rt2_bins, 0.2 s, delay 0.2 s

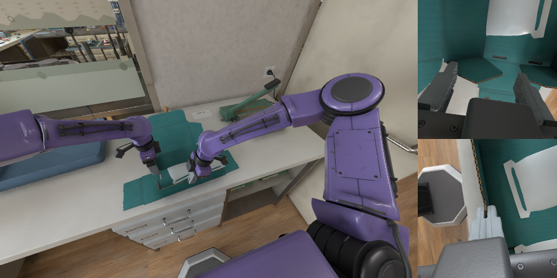R 410 -50 66, 0 38 -93, 100 5 1, 3. L 526 86 83, 2 0 -100, -100 -3 -2, 80. Base. Camera 124 -26 599, 65 -22 -72, -32 -95 0

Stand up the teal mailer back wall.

0 128 128 128 128 128 128 255 116 127 130 127 134 131 42 128 128 128
